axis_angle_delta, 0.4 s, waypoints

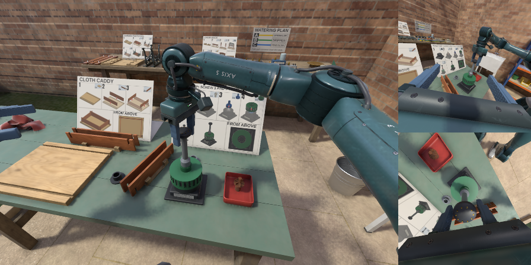R 508 -46 1044, 0 0 -100, -71 70 0, 54. L 504 316 1142, 28 -96 -7, -96 -29 2, 110. Base. Camera 115 -16 1340, 80 -15 -59, -19 -98 0

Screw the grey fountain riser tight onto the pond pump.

right position: 0.0 0.0 -0.1; gripper: 3.1
